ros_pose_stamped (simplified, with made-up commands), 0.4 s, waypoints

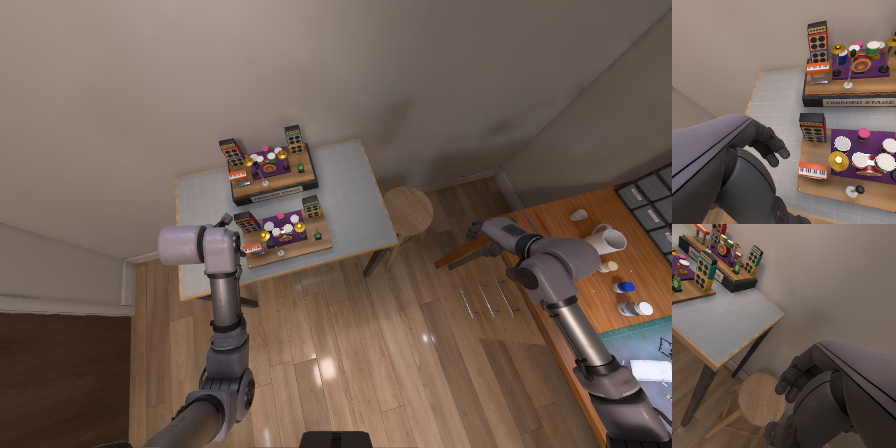R 420 -392 1030, 0 0 -100, 93 37 0, 30, tips 15 24 124, 22 69 125, 5 69 125, -11 40 66, -27 38 59. L 411 281 1036, -7 -36 -93, -60 -73 33, 66, tips 15 -6 124, 24 -87 126, 5 -87 126, -11 -40 66, -27 -38 60. Base. Head 0 69. Camera 216 0 1707, 36 0 -93, 0 -100 0
right_pose: {position: {x: 0.4200, y: -0.3917, z: 1.0301}, orientation: {x: -0.560, y: -0.828, z: 0.000, w: 0.003}}
right_gripper: {position: 0.0298}
right_thumb: {thumb_x: 0.0147, thumb_y: 0.0242, thumb_z: 0.1241}
right_index: {index_x: 0.0225, index_y: 0.0691, index_z: 0.1249}
right_middle: {middle_x: 0.0050, middle_y: 0.0690, middle_z: 0.1255}
right_ring: {ring_x: -0.0113, ring_y: 0.0399, ring_z: 0.0659}
right_little: {little_x: -0.0270, little_y: 0.0376, little_z: 0.0592}
left_pose: {position: {x: 0.4110, y: 0.2810, z: 1.0361}, orientation: {x: 0.930, y: -0.316, z: 0.024, w: 0.187}}
left_gripper: {position: 0.0660}
left_thumb: {thumb_x: 0.0153, thumb_y: -0.0061, thumb_z: 0.1244}
left_index: {index_x: 0.0242, index_y: -0.0873, index_z: 0.1258}
left_middle: {middle_x: 0.0050, middle_y: -0.0869, middle_z: 0.1256}
left_ring: {ring_x: -0.0113, ring_y: -0.0398, ring_z: 0.0660}
left_little: {little_x: -0.0271, little_y: -0.0377, little_z: 0.0596}
base: {forward: 0.0000, left: 0.0000, turn_left: 0.000}
head: {pan: 0.002, tilt: 1.200}

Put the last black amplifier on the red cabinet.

finished: true
